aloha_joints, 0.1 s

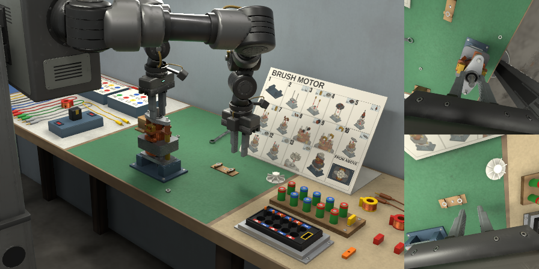R joints 87 26 -120 87 -59 -1 -37, 540 -239 973, 0 0 -100, 15 -99 0, 27. L joints 96 -11 -110 105 -68 1 -49, 378 -47 1069, 0 0 -100, -96 -28 0, 30. Torso joints 927. Base. Camera -483 -1360 1678, 57 72 -40, 79 -61 1
[1.681, -0.186, -1.922, 1.829, -1.188, 0.011, -0.862, 0.28, 1.524, 0.451, -2.096, 1.521, -1.023, -0.016, -0.640, 0.25, 0.927, 0.000, 0.000, 0.000]

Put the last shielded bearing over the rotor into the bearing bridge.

[1.681, -0.185, -1.922, 1.829, -1.188, 0.011, -0.862, 0.38, 1.524, 0.450, -2.096, 1.520, -1.023, -0.015, -0.641, 0.25, 0.927, 0.000, 0.000, 0.000]
